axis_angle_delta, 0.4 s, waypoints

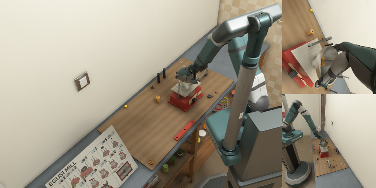R 539 141 188, 20 -28 -94, 73 68 -5, 96, tips 15 -18 120, 23 115 119, 4 105 125. Base. Camera -659 627 1378, 70 -11 -71, -23 -97 -8

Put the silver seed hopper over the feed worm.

position: 0.0 0.0 0.4; rotation: 0.42 -0.89 0.15 0.7; thumb: -0.3 0.7 0.2; index: -0.1 -0.7 0.3; middle: 0.0 -0.8 0.1
base: 0.0 0.0 0.0
